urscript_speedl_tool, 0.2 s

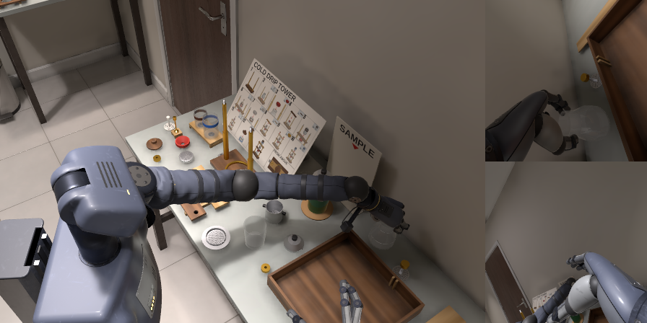R 147 835 412, -29 5 95, 86 -43 29, 96, tips 15 -12 123, 21 106 124, 4 106 125, -13 107 122, -28 104 102. L 438 1141 814, 25 88 41, -85 0 53, 45, tips 15 -16 124, 24 -77 126, 7 -77 125, -10 -40 62, -21 -39 55. Base. Camera 1251, 0 73 68, 100 0 0

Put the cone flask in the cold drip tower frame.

speedl(in_tool([0.000, 0.000, 0.000, 0.00, 0.00, 0.00]), a=5) # right
rq_move(0) # right
set_thumb([0.000, 0.000, 0.000]) # right
set_index([0.000, 0.000, 0.000]) # right
set_middle([0.000, 0.000, 0.000]) # right
set_ring([0.000, 0.000, 0.000]) # right
set_little([0.000, 0.000, 0.000]) # right
speedl(in_tool([-0.050, 0.081, -0.163, -0.02, 0.00, -0.04]), a=5) # left
rq_move(173) # left
set_thumb([0.000, -0.007, -0.001]) # left
set_index([0.001, 0.001, -0.005]) # left
set_middle([0.000, 0.000, 0.000]) # left
set_ring([0.000, 0.000, -0.009]) # left
set_little([0.000, 0.000, 0.000]) # left
set_base([0.000, 0.000, 0.00])
